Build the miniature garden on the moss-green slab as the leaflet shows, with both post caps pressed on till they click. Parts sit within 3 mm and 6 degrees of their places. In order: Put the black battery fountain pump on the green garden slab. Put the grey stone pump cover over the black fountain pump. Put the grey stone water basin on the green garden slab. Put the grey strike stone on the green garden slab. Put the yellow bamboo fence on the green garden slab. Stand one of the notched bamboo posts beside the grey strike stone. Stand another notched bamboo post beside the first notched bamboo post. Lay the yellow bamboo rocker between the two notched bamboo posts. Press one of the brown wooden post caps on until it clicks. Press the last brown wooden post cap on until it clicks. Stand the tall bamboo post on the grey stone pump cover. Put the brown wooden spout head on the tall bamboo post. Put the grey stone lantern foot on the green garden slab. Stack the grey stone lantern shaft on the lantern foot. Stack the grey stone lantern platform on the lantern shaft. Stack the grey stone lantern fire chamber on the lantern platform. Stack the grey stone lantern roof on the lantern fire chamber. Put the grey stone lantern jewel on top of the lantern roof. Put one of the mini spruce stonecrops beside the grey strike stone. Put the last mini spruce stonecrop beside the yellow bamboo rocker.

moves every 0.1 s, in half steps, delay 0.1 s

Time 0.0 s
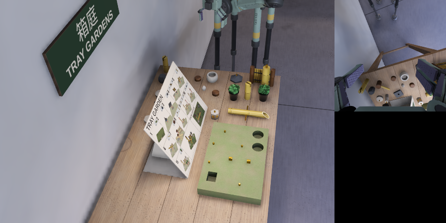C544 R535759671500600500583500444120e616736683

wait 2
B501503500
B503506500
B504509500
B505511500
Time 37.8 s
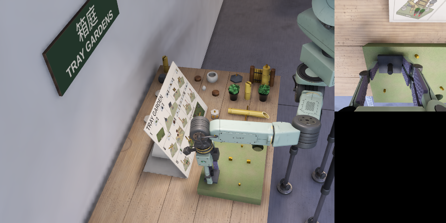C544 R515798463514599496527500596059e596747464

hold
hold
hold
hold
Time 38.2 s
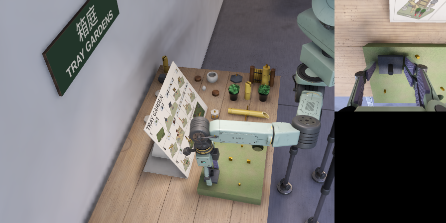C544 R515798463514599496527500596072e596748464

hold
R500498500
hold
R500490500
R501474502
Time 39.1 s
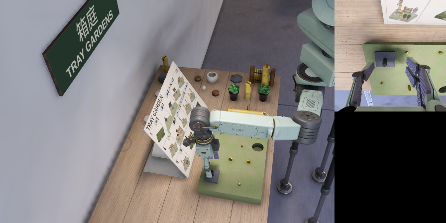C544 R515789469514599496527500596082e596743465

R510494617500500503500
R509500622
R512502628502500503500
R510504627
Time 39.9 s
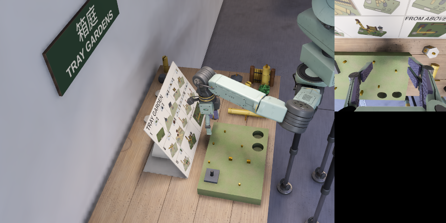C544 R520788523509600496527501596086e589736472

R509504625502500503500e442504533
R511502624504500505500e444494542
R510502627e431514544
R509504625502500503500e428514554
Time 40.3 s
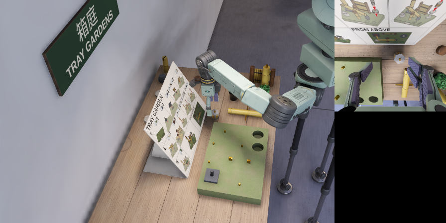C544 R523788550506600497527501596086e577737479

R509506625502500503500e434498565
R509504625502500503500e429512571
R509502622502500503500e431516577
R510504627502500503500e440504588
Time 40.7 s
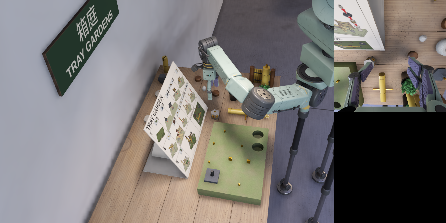C544 R526789578504600498527501596086e561739494

R510504627502500506500e450492595
R509504625e449506601
R507508619502500503500e451524600
R506514612e461522596
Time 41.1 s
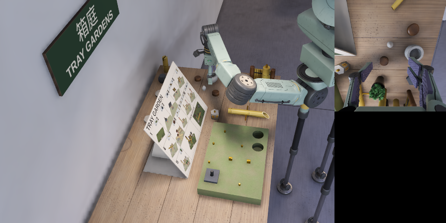C544 R529790605501600499527501596086e549739515

R507520586
R504524553
R500522526502500503500
hold
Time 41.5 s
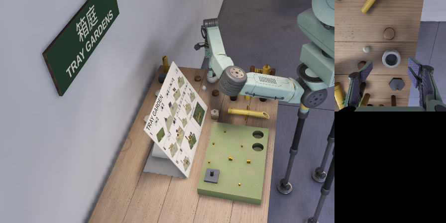C544 R530795622501600499527501596086e543743533

hold
hold
hold
hold
R500512500500500500488
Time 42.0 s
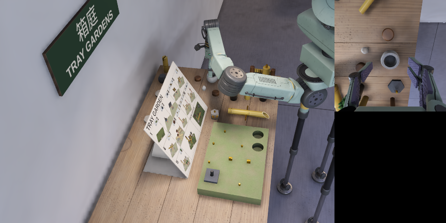C544 R530795622500600500527500596086e543743533

R498528501
R497542500
R499548498
R500538500
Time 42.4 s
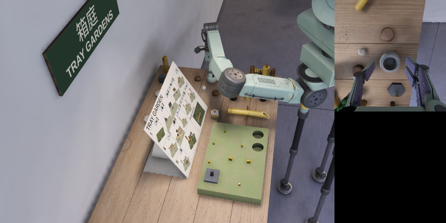C544 R530801622500600500527500596074e542746533

R500526500500500500460
R500512500500500500460
R500504500500500500460
R500500500500500500460
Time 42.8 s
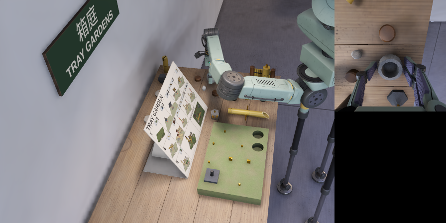C544 R530807622500600500527500596064e541748532

R500500500500500500460
R500500500500500500490
R500500500500500500490
R500500500500500500490
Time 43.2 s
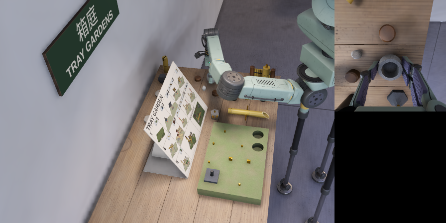C544 R530807622500600500527500596056e541748532

hold
hold
R502484499
R501468492
R503456465
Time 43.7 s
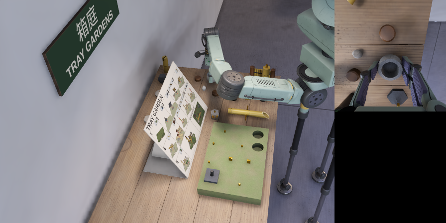C544 R530805622500600500527500596056e541748532

R504454434
R507464405
R509474386e535500396
R511484377
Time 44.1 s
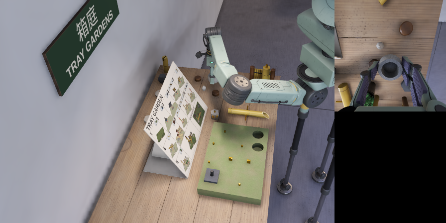C544 R531797606499600500527500596056e546743520

R509488376
R511488377
R511488377
R511490377
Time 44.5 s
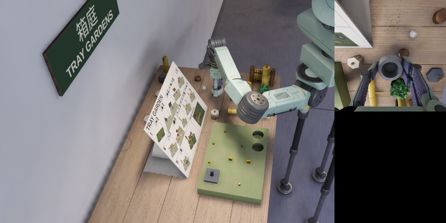C544 R533794579499600500527500596056e557745495

R509490379
R511488377
R510488380e597496432
R510490380499500498500e598496441
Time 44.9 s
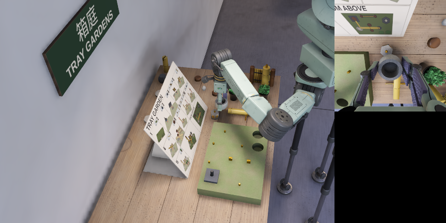C544 R535791552499600500527500596056e574749475

R509490376e602496448
R509492379e600492459
R509494376e595502466
R510494380e591494477
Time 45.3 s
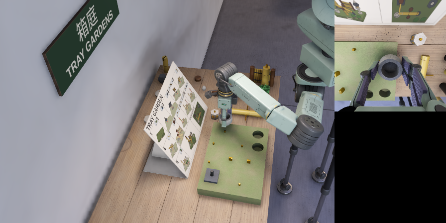C544 R536790525500600500527500596056e597748463

R509496379e586492483
R511494377e576502486
R510496380e570490496
R509498379e561486500
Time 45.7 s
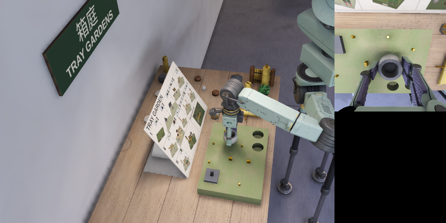C544 R538789498500600501527499596056e615748459

R509496376
R510498380
R509500379
R508506390e518498501
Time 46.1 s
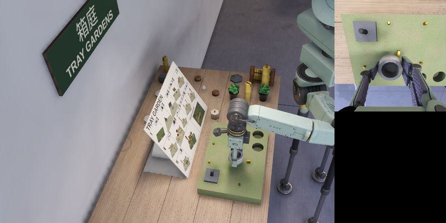C544 R540788471500600501527499596056e626748458

R508512400e517484505
R504518431e510494503
R502522463e503508498
R499516486e500508497
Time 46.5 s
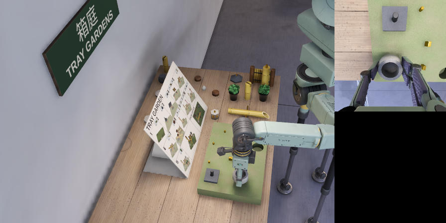C544 R541791452500600500527500596056e630748458

hold
R498500501
hold
hold
hold
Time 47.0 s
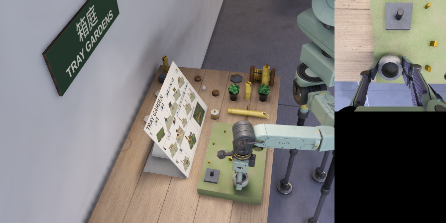C544 R541793451500600500527500596056e630749458

hold
R500500500
R497504500
R497506500
R498508501
R500508500
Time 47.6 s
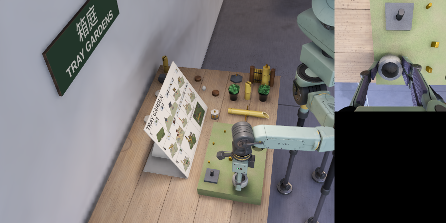C544 R541794451500600500527500596056e629749458

R500508500
R500506500
R500506500
R500508500
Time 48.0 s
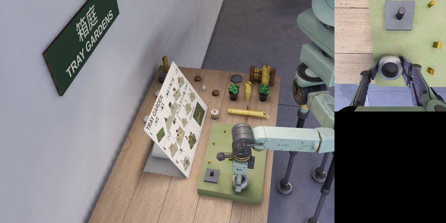C544 R541796451500600500527500596056e630750457

R500508500
R500506500
hold
hold
hold
R500500500
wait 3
R500502500500500500514
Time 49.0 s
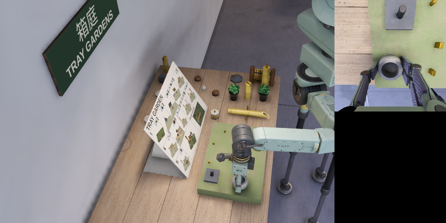C544 R541797451500600500527500596056e630751457

hold
R500504500
hold
hold
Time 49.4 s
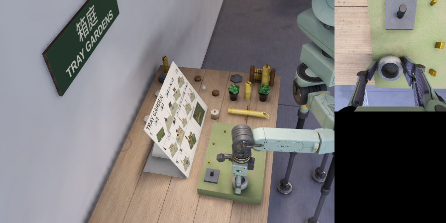C544 R541798451500600500527500596070e630751457

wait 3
R500492500
R500478500
R499462506
R498448514
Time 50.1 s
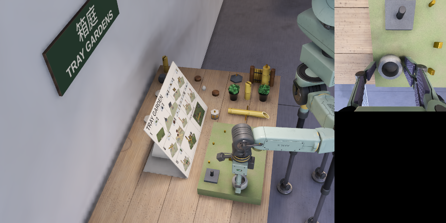C544 R541795451500600500527500596070e630750457

R493446536501500502503
R486462572
R479478600500498503500
R476492615501498504500
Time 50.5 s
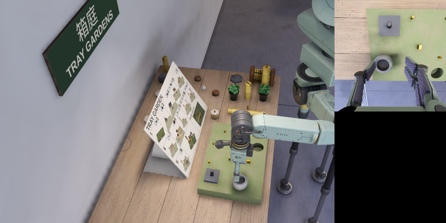C544 R539785460499600500527500596073e628744459

R476498618502498506500
R475502621504496505500
R475502624504496505500
R475502624502498506500e451490508
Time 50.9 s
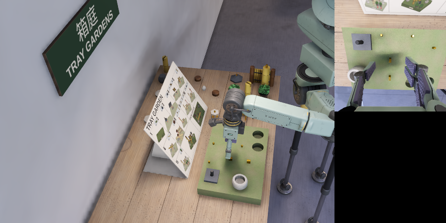C544 R534784486495600500524501597073e622740461

R475502621502498506500e436512502
R474504622503496508500e429508507
R474504619503496508500e427502514
R475502621503498508500e416508520
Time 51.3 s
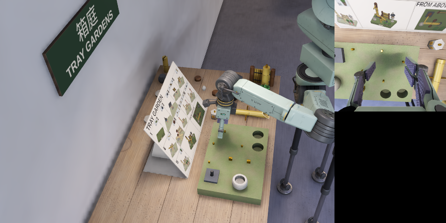C544 R529785513491600501522501598073e609740463

R474502622503498508500e413504528
R474502622503496508500e405510534
R475502621502496509500e405504544
R476502618502498509500e402508554
